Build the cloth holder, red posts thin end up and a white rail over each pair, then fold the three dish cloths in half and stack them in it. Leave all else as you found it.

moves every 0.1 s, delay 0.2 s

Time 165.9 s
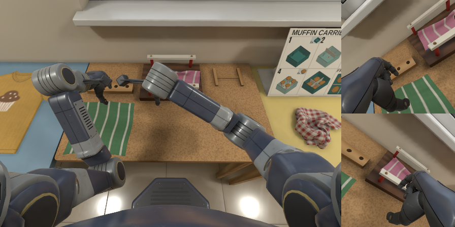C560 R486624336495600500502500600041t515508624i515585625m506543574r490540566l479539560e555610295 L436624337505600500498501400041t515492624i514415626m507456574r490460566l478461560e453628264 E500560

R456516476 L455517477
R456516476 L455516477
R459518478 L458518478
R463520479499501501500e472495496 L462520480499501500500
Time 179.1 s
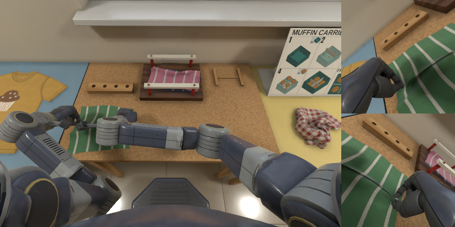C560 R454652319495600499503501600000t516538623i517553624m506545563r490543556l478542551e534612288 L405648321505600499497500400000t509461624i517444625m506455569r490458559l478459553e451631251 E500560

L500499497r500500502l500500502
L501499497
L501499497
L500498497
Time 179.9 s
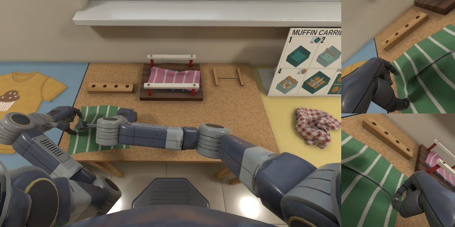C560 R454652319495600499503501600000t516538623i517553624m506545563r490543556l478542551e534612288 L405648319505600500497500400041t515492624i515415625m506456574r490459566l479460559e451631251 E500560

L501499497
L500499497
L500499497
L501500497
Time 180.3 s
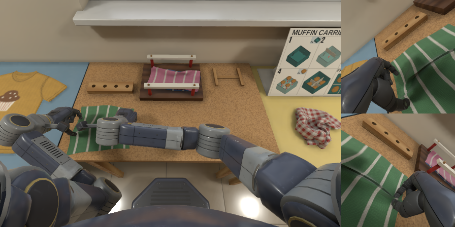C560 R454652319495600499503501600000t516538623i517553624m506545563r490543556l478542551e534612288 L405648318505600500497500400041t515492624i515415625m506456574r490459566l479460559e451631250 E500560

L501504497
L501507499
L501508499
L501506499
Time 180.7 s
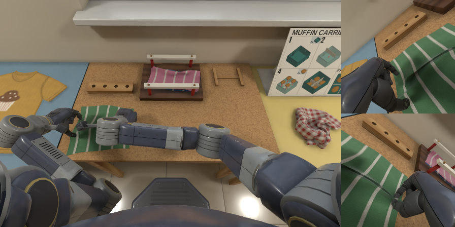C560 R454652319495600499503501600000t516538623i517553624m506545563r490543556l478542551e534612289 L405649317505600500497500400041t515492624i515415625m506456574r490459566l479460559e452631249 E500560

L501505500
L501504500
L501502499
hold
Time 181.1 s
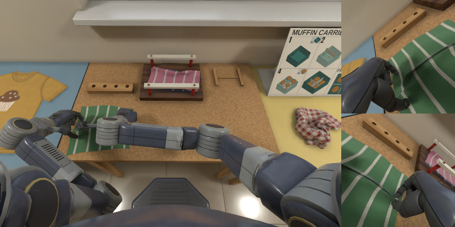C560 R454652319495600499503501600000t516538623i517553624m506545563r490543556l478542551e534612289 L405652317505600500497500400041t515492624i515415625m506456574r490459566l479460559e452631247 E500560

hold
L501502499t500495500i500506500
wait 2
Li500505500
Li500505500
Lt501500500
Li500505500
L500501498
Li500505500
Lt501497500i501503500
L501501498t500490500i501509500m500500498r500500498l500500499
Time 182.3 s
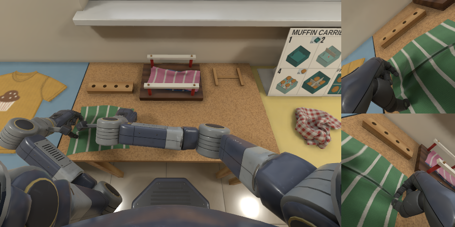C560 R454652319495600499503501600000t516537623i517553624m506545563r490543556l478542551e534612289 L405652317505600500497500400040t515492624i514419625m506456574r490459566l479460559e452631247 E500560

Lt501484499i502515498m500500497r500500497l500500497
Lt501483499i502517498m500500497
Lt501483498i501515497m500500497r500500497l501500497
Lt501484498i501510498m500500497r500500497
Lt501487498i501508499m500500497l500500498
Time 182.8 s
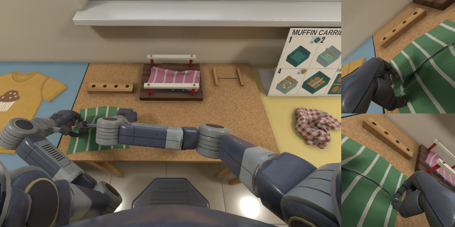C560 R454652319495600499503501600000t516537623i517553624m506545563r490543556l478542551e534612289 L405652317505600500497500400024t515483624i516431624m506456572r490460564l479460557e452631247 E500560

Lt500489498i500507499m500500497r500500497l500500498
Lt500491498i500507499m500500497l500500498
Lt500492498i500507498m500500497r500499497l500499498
Lt501493499i501507499m500500497l500499498
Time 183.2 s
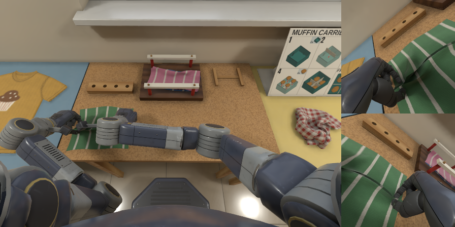C560 R454652319495600499503501600000t516537623i517553624m506545563r490543556l478542551e534612289 L405652317505600500497500400003t516468622i517442622m506456568r490460561l479460554e452631247 E500560

L500499499m500499498r500499498
Lt500492498i501507498m500499498l500499499
Lt500491497i501508497m500499499r499499499l500499499
Li501509497
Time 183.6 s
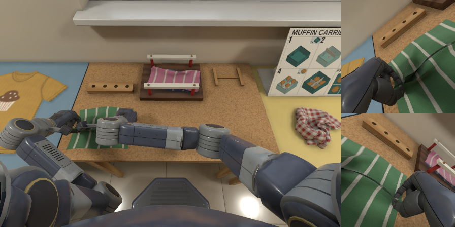C560 R454652319495600499503501600000t516537623i517553624m506545563r490543556l478542551e534612289 L405652317505600500497500400000t516464622i517445623m506456564r490459558l479459552e452631247 E500560

Lr500499499
Lt500491497r500499499
Lt501490497
R501499499 L501499499i502509497
R501497499 L501497499
R501493500 L501493500
R500487501500499500500 L501487500500499500500t500490497i501510496
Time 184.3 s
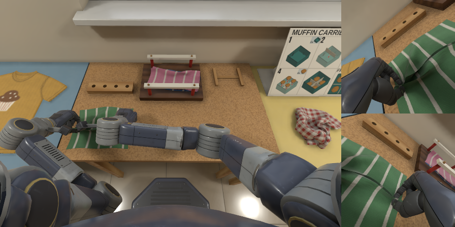C560 R455652319495600499503501600000t516537623i517553624m506545563r490543556l478542551e534612289 L405652317505600500497500400000t516463622i517446623m506455563r490457556l478458551e452631247 E500560

R501478501500498500500 L501478501500498500500
R501467502501496500500 L502468502500496500500t501490497
R506460503501496501500 L508461504501496500500
R516458504502498501500 L517458505502498500500
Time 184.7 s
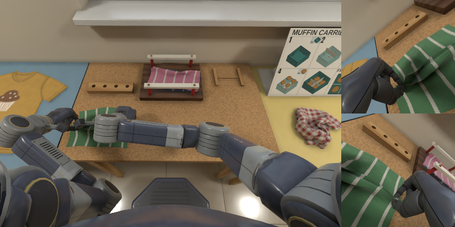C560 R455646319495600499502501600000t516537623i517553624m506545563r490543556l478542551e534611290 L405646317505600500499500400000t515463622i517447623m506455563r490457556l478458551e451631250 E500560

R527460503503500500500e514494511 L527460507502500500500i502510496
R535463503504502500500e518496510 L535463508503501500500
R541468504504502500500e522500507 L542468508504502500500
R546475505503503499500e527504503 L546474509503503500500t501490497
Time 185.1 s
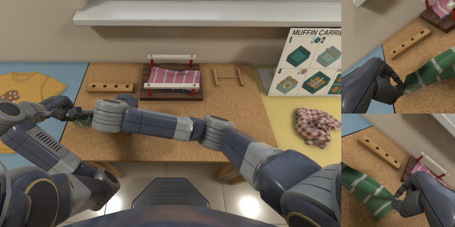C560 R461629321494600502498498600000t516538623i517553624m506545563r490543556l478542551e537608294 L412629320505600502502502400000t515462622i517447624m506455563r490457556l478458551e450630257 E500560

R549483507e531506499 L549481511502503500500
R551490508500502500500e535509494 L550489512
R552495508500502500500e538511489 L552495511500502500500i501511496
R552497508500502499500e537511485 L552497511
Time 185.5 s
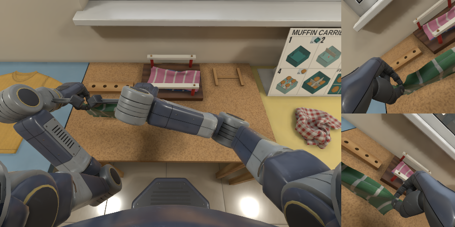C560 R483617325495600507502493600000t516538623i517553624m506545563r490543556l478542551e553611294 L434617326505600507498507400000t515462623i517446624m506455563r490457556l478458551e452630259 E500560

R552497508500502499500e536511482 L552497511500502499500t501490497
R552497508500502500500e534511480 L552497512501502499500t501489497i502511496
R551498510500502500500e531509478 L551497513501502500500
R548498514500502499500e527507478 L549498516500502500500t501488496i502512495
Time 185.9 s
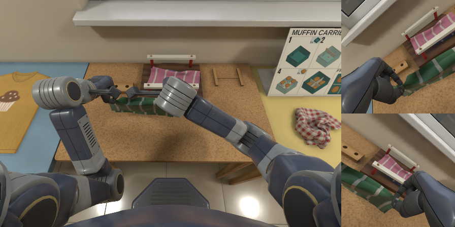C560 R506616329495600507505493600000t516538623i517553624m506545563r490543556l478542551e569616286 L456616331506600506496507400000t515463623i517447624m506455563r490457556l478458551e455629260 E500560

R541499521e522502485 L542498523i502513495
R531500529500501500500e516498495 L531500531
R521500536e511493505 L519501537501501500500
R511501540 L510501540t501487496
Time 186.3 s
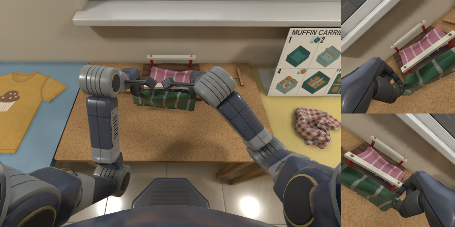C560 R525615337495600507507493600000t516538623i517553624m506545563r490543556l478542551e578617280 L476615340505600506494506400000t515462623i517447624m506455563r490457556l478458551e460627268 E500560

R505503540501501499500 L504503540
R502505537 L501506538
R501509534 L500510534
R501514530 L500514530t502487495i503514495
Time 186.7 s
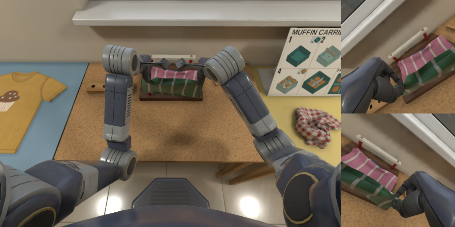C560 R530617354496600507508494599000t516538623i517553624m506545563r490543556l478542551e580613285 L481616358505600506493506400000t515462624i517447625m506455563r490457556l478458551e463622277 E500560

R501517527 L500517528501500499500
R501518525503500500500e500498502 L500518526502500499500t501486495
R501517525505500500500 L500517525505500499500
R502515525506500500500 L501515525507499499500i500514494
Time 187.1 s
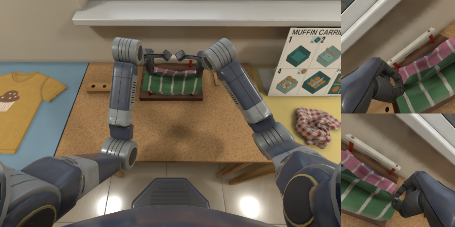C560 R531622366496600507508494599000t516538623i517553624m506545563r490543556l478542551e579612288 L482622370505600506493507400000t516463624i519448625m506455563r490457556l478458551e463620281 E500560

R501514524507500500500 L501514524508499500500
R501513523509501499500 L501513523508499500500t501485495
R500513520508501499500 L501512520507500499500
R500511516506500500500 L500511516507500499500
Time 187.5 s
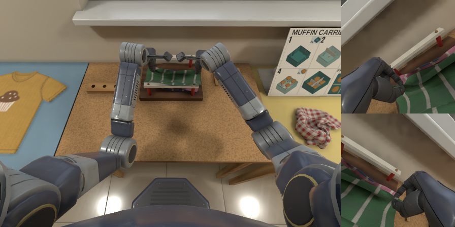C560 R532629378496599515508486599000t516538623i517553624m506545563r490543556l478542551e578612288 L483629382506599515493515401000t515463624i517448625m506455563r490457556l478458551e462619281 E500560

R500507510505500500500 L499508510
R500503503 L500503503502500500500
L500499500
hold
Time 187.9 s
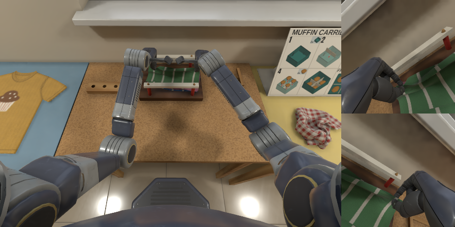C560 R532634386497597524509476597000t516538623i517553624m506545563r490543556l478542551e577613287 L483634390507597523494523403000t515463624i517448625m506455563r490457556l478458551e462619281 E500560

hold
R500499499
L499500499
R499499499 L498500499
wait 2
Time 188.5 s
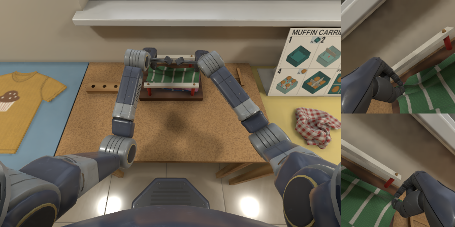C560 R532634386497597525509476597000t516538623i517553624m506545563r490543556l478542551e577613287 L483634390507597523494524403000t515463624i517448625m506455563r490457556l478458551e462619281 E500560

hold
R500501500501500500500t500508497i501493497m500499501r500500501l500500501 L500501500501500500500t502488496i502511496m500500501
R500502501502500500500t500497500i500505500m500498504r500499504 L500502501503500500500t501501499i500497499m500502503r500501502l501502502
R500502501503500500500t499484502i499519502m500500506r500498508l501498505 L500502501503499500500t501515500i499481500m500501506r500502507l500501504
R500501501503500500500t499479502i498523502m500499506r500499506l501497507 L500502501503499499500t500520500i498476500m500501509r500502509l500502505
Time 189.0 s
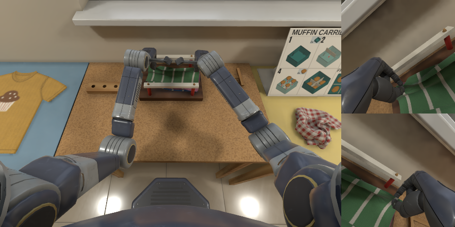C560 R532635387497597525509475596000t516538623i517553624m506545563r490543556l478542551e577613287 L483635390507597524494525403000t515463624i517448625m506455563r490457556l478458551e462620281 E500560

R500501501503500500500m500500504 L500502501503500499500t500519501i499479501
R500502502503500500500m500500502r500500502l500499504 L499502501503500500500t499509500i499491500m500500505r500500504l500500502
R500503502m500500505r500500502 L499502501502500500500t500503500l501500502
R499503501502500499500 L500502502502500500500
